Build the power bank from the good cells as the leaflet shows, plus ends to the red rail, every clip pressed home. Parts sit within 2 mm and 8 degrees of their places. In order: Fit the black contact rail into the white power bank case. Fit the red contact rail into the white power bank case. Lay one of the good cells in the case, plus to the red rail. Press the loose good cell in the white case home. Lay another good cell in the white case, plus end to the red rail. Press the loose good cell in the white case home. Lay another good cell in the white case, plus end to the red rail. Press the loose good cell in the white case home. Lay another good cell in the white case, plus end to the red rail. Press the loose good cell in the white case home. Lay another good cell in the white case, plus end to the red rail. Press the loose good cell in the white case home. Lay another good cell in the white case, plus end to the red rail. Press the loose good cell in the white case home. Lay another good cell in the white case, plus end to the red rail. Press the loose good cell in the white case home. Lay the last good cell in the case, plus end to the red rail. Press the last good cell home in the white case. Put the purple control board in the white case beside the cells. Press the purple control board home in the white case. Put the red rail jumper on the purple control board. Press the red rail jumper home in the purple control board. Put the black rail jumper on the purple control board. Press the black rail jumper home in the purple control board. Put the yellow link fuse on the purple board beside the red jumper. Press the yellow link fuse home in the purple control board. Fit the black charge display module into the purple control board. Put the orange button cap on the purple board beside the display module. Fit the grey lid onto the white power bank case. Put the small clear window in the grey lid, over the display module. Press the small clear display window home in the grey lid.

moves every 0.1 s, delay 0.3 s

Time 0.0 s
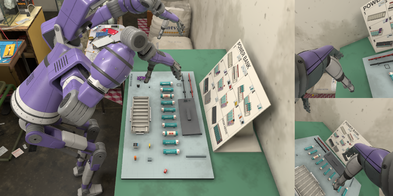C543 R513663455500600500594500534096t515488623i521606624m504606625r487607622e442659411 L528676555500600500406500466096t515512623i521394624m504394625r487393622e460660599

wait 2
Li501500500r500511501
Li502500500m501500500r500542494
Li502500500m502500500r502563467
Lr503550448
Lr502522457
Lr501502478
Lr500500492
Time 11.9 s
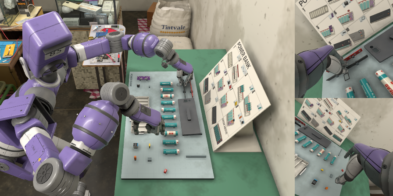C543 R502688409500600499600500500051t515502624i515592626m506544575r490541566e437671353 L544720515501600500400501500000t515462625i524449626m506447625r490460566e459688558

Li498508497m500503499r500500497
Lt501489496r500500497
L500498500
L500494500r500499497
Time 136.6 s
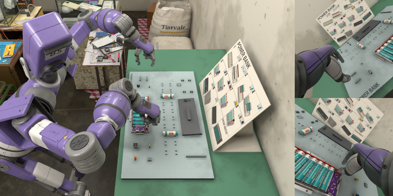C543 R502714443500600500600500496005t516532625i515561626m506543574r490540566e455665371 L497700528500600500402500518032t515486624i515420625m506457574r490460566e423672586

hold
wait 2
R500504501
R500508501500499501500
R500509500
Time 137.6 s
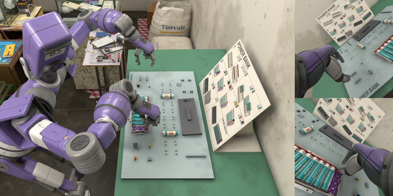C543 R502715444499600500600501497005t515532625i515561626m506543574r490540566e455666371 L497700529500600500402500518032t515486624i515420625m506457574r490460566e423672586

R500508499
R500511499e501501502
R501513499t500501499
R501514499
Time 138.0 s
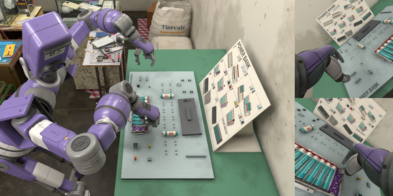C543 R502717444500600500600500497005t515532625i515561626m506543574r490540566e456667371 L497700529500600500402500518032t515486624i515420625m506457574r490460566e423672586

hold
hold
Rt501501501
hold
Rt502501501
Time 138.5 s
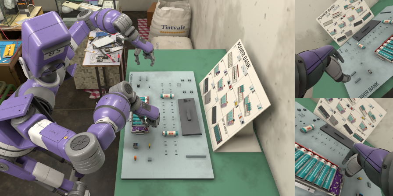C543 R502718444499600501600501497005t514532623i515561626m506543574r490540566e455667371 L496700529500600500402500518032t515486624i515420625m506457574r490460566e422672586

R501512498
R501509498t502501501
R501503499
R501493499t502501501
R501485499
R500486500t500500499
Rt499499499
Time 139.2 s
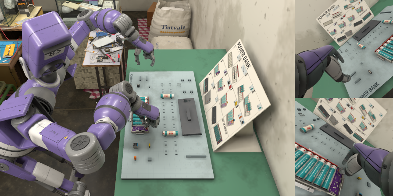C543 R502717444499600500600501497005t515532625i515561626m506543574r490540566e455666371 L497700529500600500402500518032t515486624i515420625m506457574r490460566e423672586

hold
hold
hold
hold
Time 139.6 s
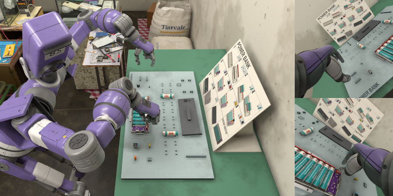C543 R502713444499600500600501497004t516533624i515561626m506543574r490540566e455664371 L497700529500600500402500518032t515486624i515420625m506457574r490460566e423672586

R500500499500495500500t500495500i500505499
R500500498500489500500t500489500i500511499
R499501497500481500500t500488500i500512500
R498501496500473500500
R497500495500466500500
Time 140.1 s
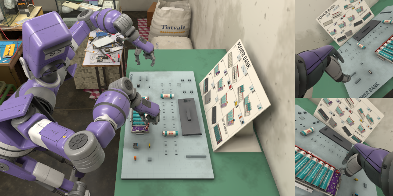C543 R502713444499600500600501500007t515531624i515562626m506543574r490540566e454665371 L497700529500600500402500518032t515486624i515420625m506457574r490460566e423672586

R497500494500463500500e484510482
R497501494500462500500e486508485
R498501494500463500500e492512490
R499500496501473500500e498516495
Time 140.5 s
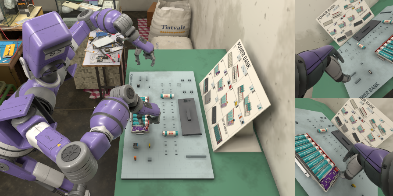C543 R501713442499600499593501537024t515520624i516574626m506543574r490540566e449669363 L497700529500600500402500518032t515486624i515420625m506457574r490460566e422672586

R499500499500484500500e504526500 Le500501500
Re510539505
R500501499e506532503
Re501514500
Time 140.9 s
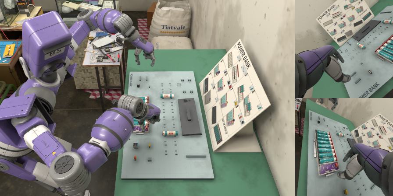C543 R500713440500600499563501578024t515519624i516574626m506543574r490540566e446674359 L497700528500600500402500518032t515486624i515420625m506457574r490460566e422672586

hold
hold
hold
hold
